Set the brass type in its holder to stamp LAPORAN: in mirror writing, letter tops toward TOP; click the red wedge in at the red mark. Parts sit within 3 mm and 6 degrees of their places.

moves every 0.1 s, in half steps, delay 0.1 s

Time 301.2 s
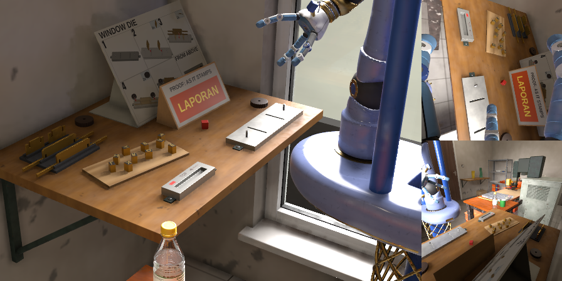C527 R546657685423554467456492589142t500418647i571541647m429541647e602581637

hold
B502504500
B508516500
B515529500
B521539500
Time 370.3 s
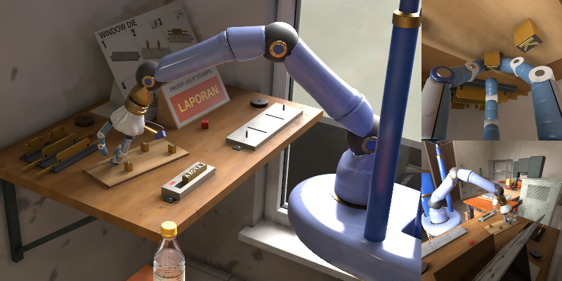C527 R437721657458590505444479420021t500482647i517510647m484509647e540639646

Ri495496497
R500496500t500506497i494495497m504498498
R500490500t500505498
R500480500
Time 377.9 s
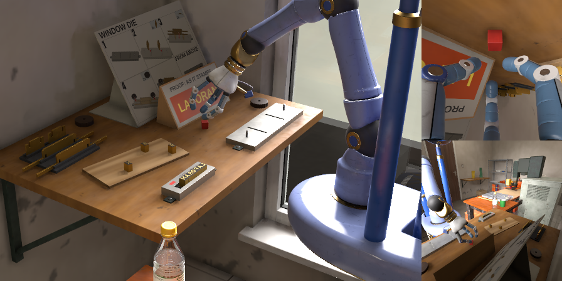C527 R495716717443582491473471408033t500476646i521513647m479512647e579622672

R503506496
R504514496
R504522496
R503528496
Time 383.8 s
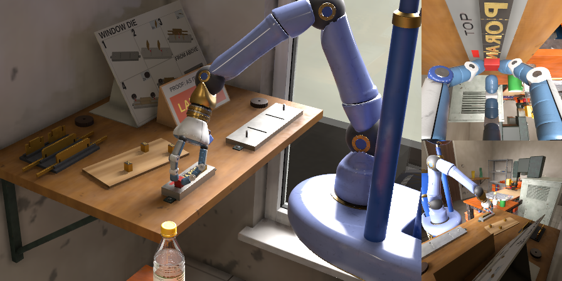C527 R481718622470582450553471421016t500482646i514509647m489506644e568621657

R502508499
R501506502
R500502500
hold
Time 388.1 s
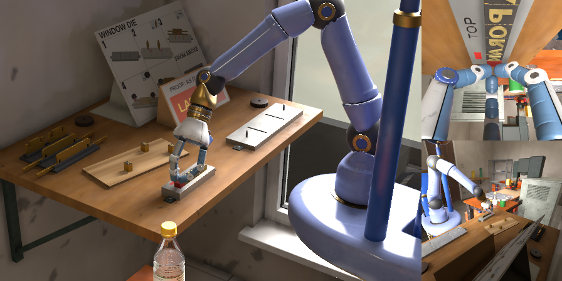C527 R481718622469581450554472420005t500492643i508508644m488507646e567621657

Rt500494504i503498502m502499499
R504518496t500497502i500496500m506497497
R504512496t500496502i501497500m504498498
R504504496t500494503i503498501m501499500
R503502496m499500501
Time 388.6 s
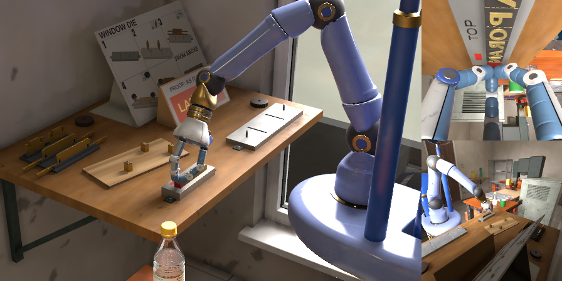C527 R481718622469581450554472420001t500494642i506507644m491505645e568621657

Ri504500502m499501501
R501504497t500495503
hold
Rt500495503m499501500
R501500497t500493503i506502502m497502500
R501494497t500489503i509504502m493504501
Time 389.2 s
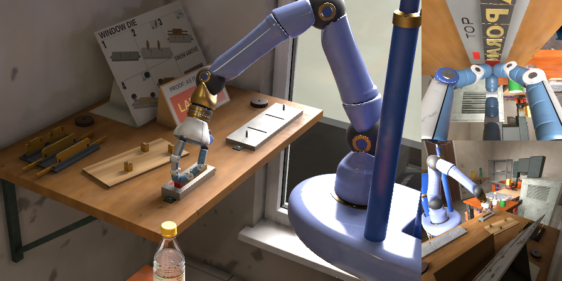C527 R481718622470582450553471421004t500492643i508506645m490506646e568621657

Rt500487503i511506502m491505501
Rt500489502
hold
Rt500498500i502501500
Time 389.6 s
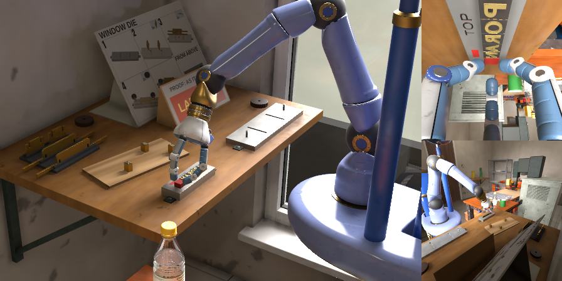C527 R482717622470582450553471421026t500479647i518511647m482511647e568621657

hold
hold
R500504500
R499508498
R499510498
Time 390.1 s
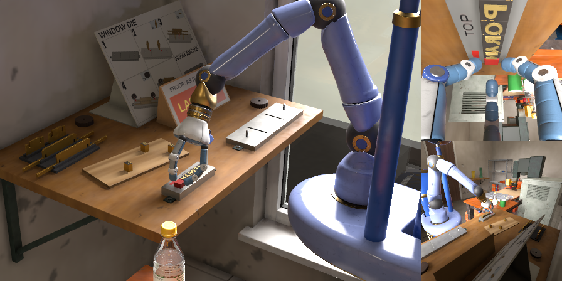C527 R481718622470582450553471421030t500477647i520512647m480512647e568621657

R499510498
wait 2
Rt500502500i497498500m503498500
Rt500504500i495497500m505497500
Rt500504500
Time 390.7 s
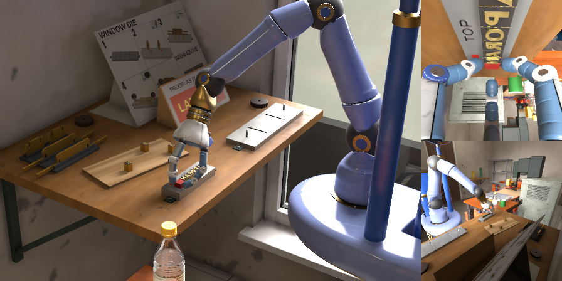C527 R481719622470582450553471421028t500478646i519511647m481511647e567622657

Rt500504501i496497500m504497500
Rt500501500i498498499m502499499
Rt500503498i495497497m504497497
R499500498i494496497
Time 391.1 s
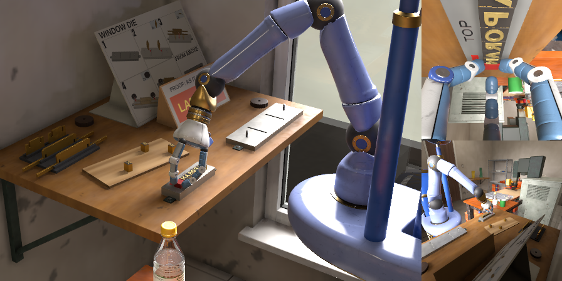C527 R481719621470582450553471421019t500481647i516509647m487508646e567622657

Rt500505498i493496497m505497498
Rt500504499i495497498m502499500
R500496500
R500494500i495496498
hold
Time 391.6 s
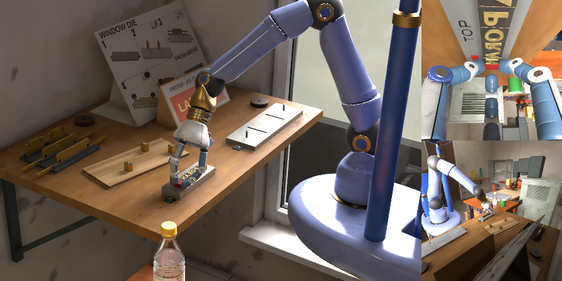C527 R481719621470582450553471421016t500482646i515509647m490505644e567622657

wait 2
R500500500t500502499i497498499
Rt500499500i499500500
R500502500i501500500m499501500
Rt500498500i502501500m498501500
Rt500498500i502501500m497502500
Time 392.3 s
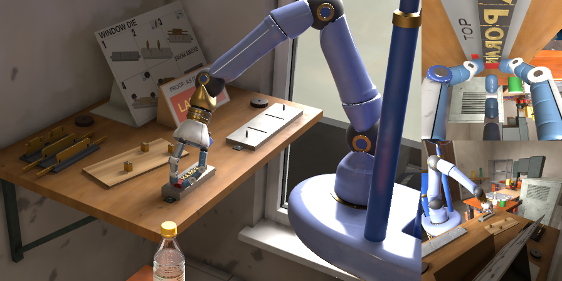C527 R481719621470582450553471421018t500480647i516510647m490506645e567622657

R500498500t500497500i503501500m497502500
R500490500t500492500i507504499m490506501
R500480500t500487500i511506499m485509502
R501468502t500484500i514508500m482511502
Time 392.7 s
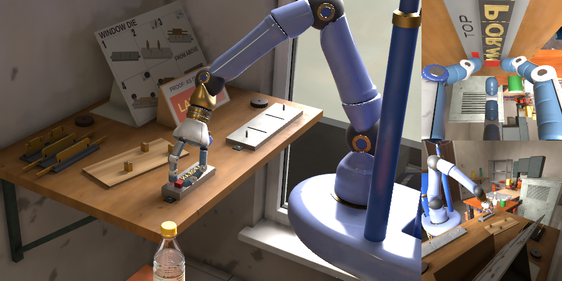C527 R481718621470582450553471421030t500474647i521512647m483510645e567621657

R505456506t500487500i513507500m484509501
R517446521i509505500
R530442537
R542442553
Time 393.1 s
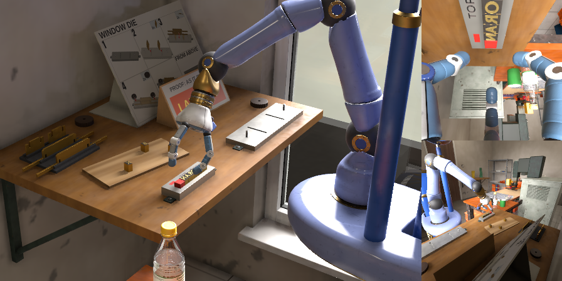C527 R484707624470582451553471420064t500459647i535520647m466520647e573619654

R549442562
R552446563
R548452559
R536466545
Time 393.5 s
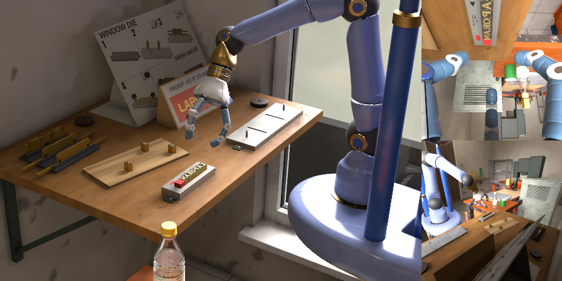C527 R494695638469581451553472420066t500459647i536521647m464520647e586615650

R522478527
R510490511
R502498504
hold
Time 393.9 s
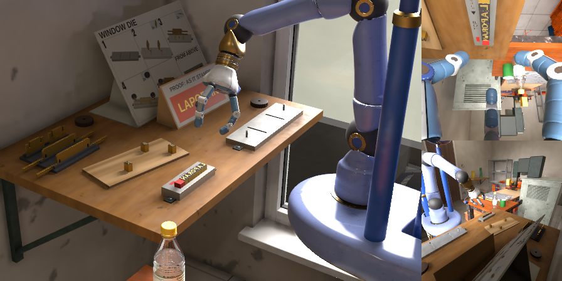C527 R499691642470582450553471420066t500459647i536521647m464520647e591614647

hold
hold
hold
hold
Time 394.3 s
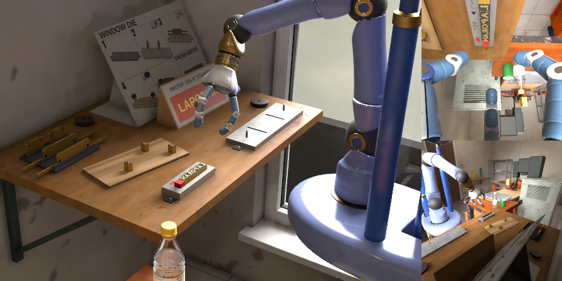C527 R499691642470582450553471421066t500459647i536521647m464520647e590614648

hold
hold
hold
hold
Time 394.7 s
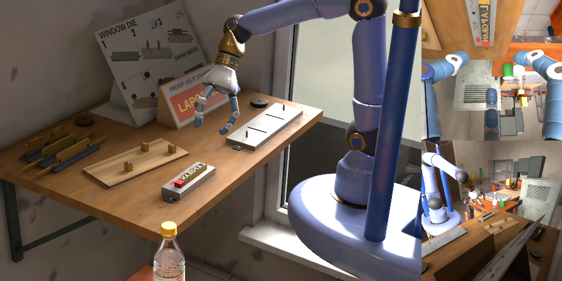C527 R499691642470582450553471421066t500459647i536521647m464520647e590614648

done
